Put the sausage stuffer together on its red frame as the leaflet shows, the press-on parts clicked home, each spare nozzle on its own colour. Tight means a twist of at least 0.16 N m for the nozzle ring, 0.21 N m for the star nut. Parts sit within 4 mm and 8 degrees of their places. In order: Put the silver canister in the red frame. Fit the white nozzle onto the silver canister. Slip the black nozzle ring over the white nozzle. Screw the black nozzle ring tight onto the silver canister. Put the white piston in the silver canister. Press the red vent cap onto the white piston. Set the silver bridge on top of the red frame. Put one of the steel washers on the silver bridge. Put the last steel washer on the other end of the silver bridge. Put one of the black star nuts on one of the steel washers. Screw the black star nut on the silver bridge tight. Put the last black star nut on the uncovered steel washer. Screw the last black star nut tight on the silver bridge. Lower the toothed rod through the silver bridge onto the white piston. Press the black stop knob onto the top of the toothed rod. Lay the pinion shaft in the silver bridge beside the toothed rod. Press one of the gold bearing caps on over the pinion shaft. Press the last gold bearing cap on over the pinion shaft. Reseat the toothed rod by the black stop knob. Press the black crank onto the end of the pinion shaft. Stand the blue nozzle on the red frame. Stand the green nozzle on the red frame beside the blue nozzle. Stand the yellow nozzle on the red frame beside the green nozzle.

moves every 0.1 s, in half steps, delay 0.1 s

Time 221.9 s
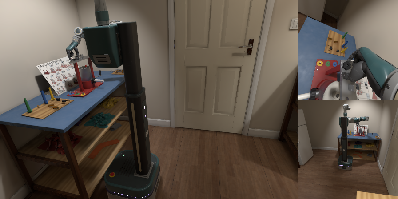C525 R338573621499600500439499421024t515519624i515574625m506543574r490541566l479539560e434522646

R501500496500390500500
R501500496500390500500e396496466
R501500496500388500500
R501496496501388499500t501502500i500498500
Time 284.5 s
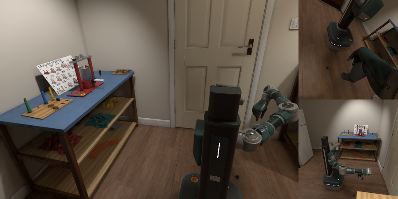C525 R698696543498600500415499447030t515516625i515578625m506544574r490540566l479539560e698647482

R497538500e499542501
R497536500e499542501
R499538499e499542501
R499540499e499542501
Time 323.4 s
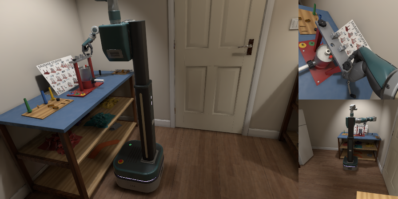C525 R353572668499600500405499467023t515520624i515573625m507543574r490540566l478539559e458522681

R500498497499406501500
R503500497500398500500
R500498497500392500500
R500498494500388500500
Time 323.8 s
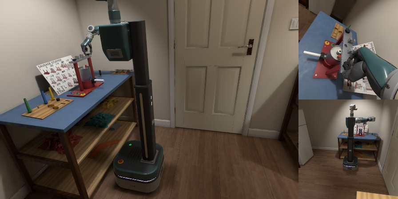C525 R353573669498600499449499414023t515520624i515573625m507543574r490540566l478539559e446524681

R500498494500388500500e384494470
R502498496501388499500e392486460
R502496496501396499500t500505500i500496500
R503496497501412499500
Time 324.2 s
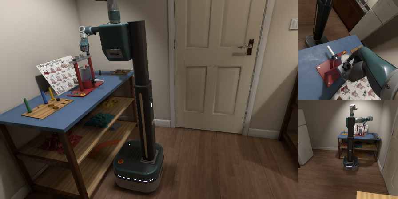C525 R352573668498600498527499404023t515520624i515573625m507543574r490540566l478539559e424523675

R504498499501440499500t500505500i500496500e452492473
R504498499504470499500t500504500i500496500
Rt500501500i500496500
Rt500499500i500499500
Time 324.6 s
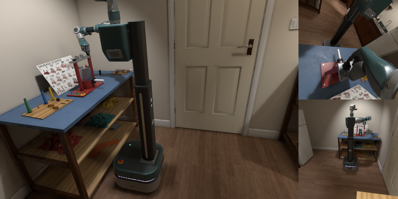C525 R352573668498600498560500420016t515525625i515569625m507543574r490540566l478539559e414521670

Rt501508498i501494498m500500499r500500499
R501500499500516500500t501516496i502486496m500500497r500500497l501501498
R501500499500544500500t502522494i503480494
R504498499500574500500m500500497r500500497l501501497
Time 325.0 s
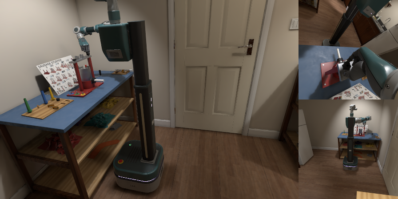C525 R352573668499600499553500415013t515527624i515567625m507543572r490540564l479539558e414521671

R504498499500596500500t503516495i502484495m500500497r500500497e575506535
R503498497500608500500t504518495i502482495m500500497l501500498
R503498497500612500500t505519494i502481494m500500497r500500497l500500498
R503498497501612501500m500500497l500500498e606502525
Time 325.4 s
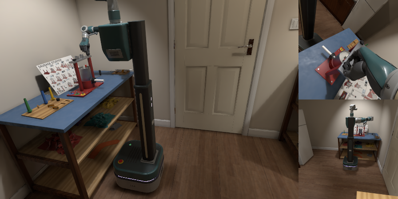C525 R353573668499600499486499401012t513528624i516567625m507543569r490540561l479540555e430522677

R501498499501612501500m500500497r500501497l500500498
R503498497500608503500
R503498497500600503500m500500497r500501498l500501498
R503498497501592501500
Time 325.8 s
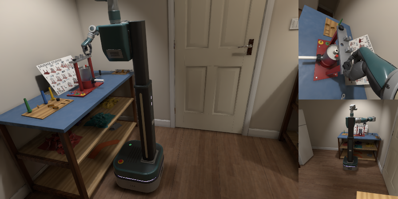C525 R353573668499600499420499441012t514528624i515567625m507544565r490541558l479540553e451523681

R503498497501586501500
R503498497501584501500m500501499r500501499l500501499e526496498
R503498497500584500500
R502498496500584500500
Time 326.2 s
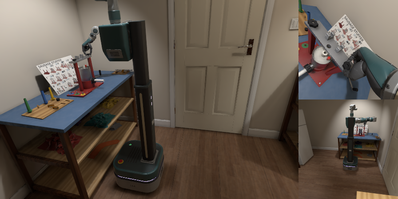C525 R353573668499600499400499499012t515528624i515567625m507544563r490542557l478541551e460524681

R502498496500586500500r499501499
R502498496501594499500
R502498496501604499500e428472495
R502498496501610499500
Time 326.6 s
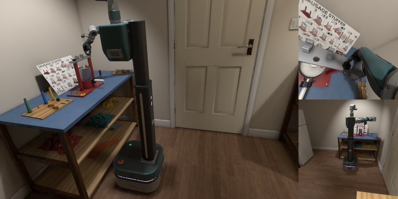C525 R353573668499600499420500560013t515528624i515567625m507544563r489543556l478542551e455522681

R500498497501612499500
R500498497501612499500e398474476
R501498499500612500500
R503498497501602499500
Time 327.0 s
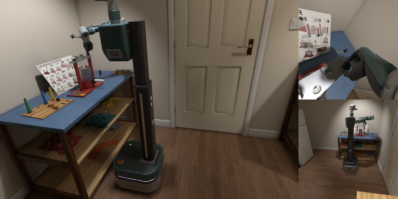C525 R353573668498600499488501599013t515527624i515566625m507544563r489543556l478542551e435516678

R502498496500584497500t503518495i502484495e431484471
R502498496499554499500t502508498i501493498e459476478
R503498497t501500500i500501500
Rt500499500
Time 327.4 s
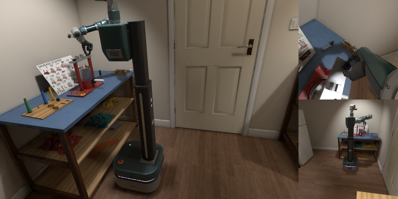C525 R353574668499600499539501592014t515527624i515567625m507544563r489543556l478542551e421513673

R501498499500496500500t500499500i500501500
R500498497500476500500t500499500i500502500
R501498499500450500500t500497500i500504500
R503498497500422500500t500495500i500505500m500499505r500500503l501498504
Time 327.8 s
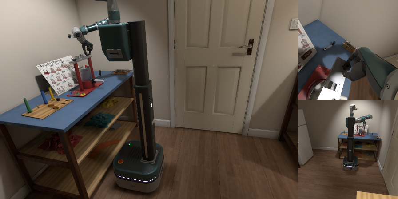C525 R353573668499600499528501596018t515524624i515569625m507544563r489543556l478542551e422512673

R503500497500402500500m500498507r500499504l500499503e583508530
R503500497501392501500m500498507r501498507l501498506
R503498497501390501500m499500506r500499504l500500503
R500498497499390501500m499501504r500501504l500500503
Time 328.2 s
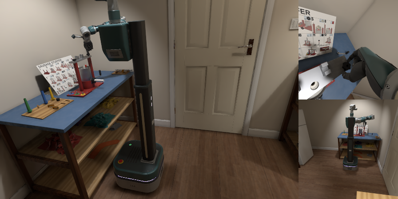C525 R353573668499600500459500591023t515520624i515574625m507542570r490541562l478539556e438514678

R500498497499392501500m500501503r500500502l500500502e594530512
R500498497500398503500r500500502l501499503
R500498497500406503500l501500501
R500498497499412501500r500499501l501500501
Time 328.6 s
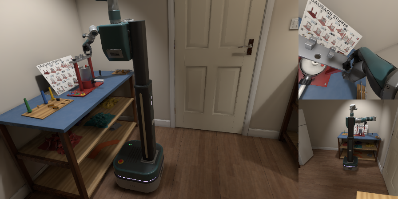C525 R353573668499600500407499537024t515520624i515574625m507543574r490541565l478539559e456520681

R500498500499416501500r500499501
R500498500499418501500
R500498497499418501500
R500498497499414501500
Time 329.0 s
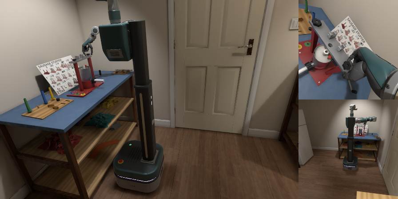C525 R353573669499600500403499477024t515520624i515574625m507543574r490540566l479539560e459523681

R500498497499412501500
R500498497500404500500e428510498
R499498496500394500500
R500500494500390500500
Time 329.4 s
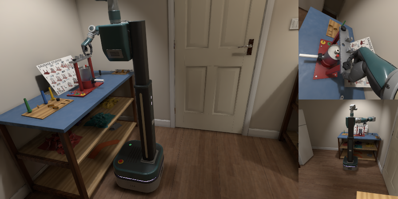C525 R353573669499600500438499422024t515520624i515574625m507543574r490540566l479539560e449523681

R500498494500388500500e394494475
R503498494500388500500
R502498496500390500500t501501500e392488460
R503500497501402499500t501505500i500497500
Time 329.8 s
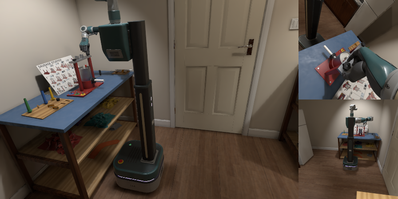C525 R352573668498600498513499401024t515520624i515574625m507543574r490540566l479539560e428523677

R503496497503418497500t500505500
R503498497503448497500t500504500i500497500
Rt500504500i500497500
Ri500497500
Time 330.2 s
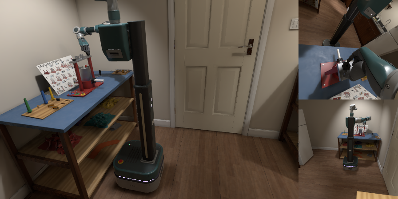C525 R352573668499600498559499419018t515524624i515571625m507543574r490540566l479539560e414522671

R504498499t500504500i500497500
Rt500499500i500497500
Rt501505499i501496499
Rt501512497i501489498m500500497r500500497l500500498
Rt502519494i502483495
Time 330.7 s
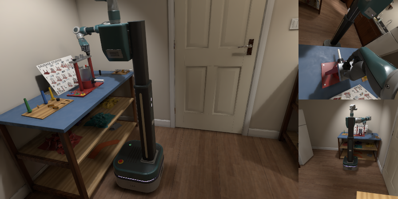C525 R352573668499600499559500419015t515526624i516568625m507543574r490540566l479539560e414522670

R504498496m500500497r500500497l501500497
Rt503519495i503482495m500500497r500500497
Rt503520494m500500497l501501498
Rt503521494i502482495m500500497r500500497l500500498
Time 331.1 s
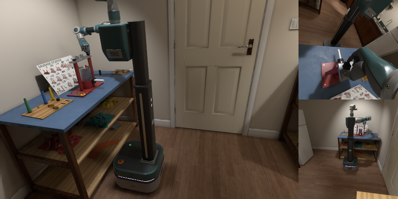C525 R352573668499600499559500419012t514528624i516567625m507543569r490540562l479539556e414522671

R503498497500510500500i502482494m500500497l500500498
R503498497500538500500m500500497r500501497l500500498
R503498497501568501500e546502524
R504498499501590501500m500500497r500501498l500501498
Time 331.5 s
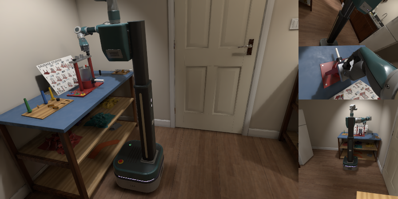C525 R352573668499600499543500410012t515528624i516567625m507543566r490541559l479540554e416522672

R504498499500606500500
R503500497499612501500e605500532
R503500497499612501500t504521494m500502499r500501499l500501499
R503498497501612501500
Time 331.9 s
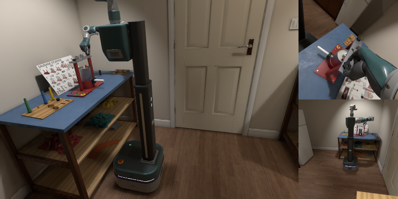C525 R353573668499600499470499405012t514528624i516567625m507544563r490541557l478541552e434523679

R503498497501610501500
R503500497500602503500t504519494i502480494r499501499
R503500497499594501500
R503498497500588500500
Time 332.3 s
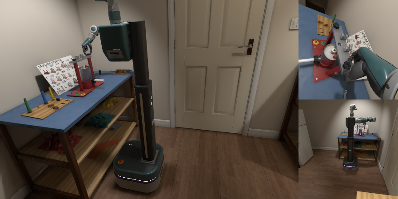C525 R353573668499600499412498452013t515529624i515568625m507545563r490542556l478542551e454524681

R502500496501584501500e528496499
R502500496501584501500
R502498496501584501500
R502500496501584499500
